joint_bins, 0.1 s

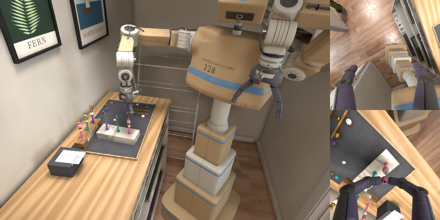R joints 98 47 -113 98 -72 3 69, 389 -355 179, 0 0 -100, 32 95 0, 11, tips 0 -14 130, 0 13 130. L joints 144 29 -112 108 -84 46 -108, 333 237 456, 0 0 -100, 0 -100 0, 126, tips 0 75 146, 0 -74 147. Torso joints 672. Base. Camera 978 363 806, -66 -52 -54, -64 77 4

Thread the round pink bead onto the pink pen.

127 127 128 127 129 128 128 0 128 128 128 128 128 128 128 128 128 128 128 128 128 255 128 128 128 128 128 128 128 128 128 128
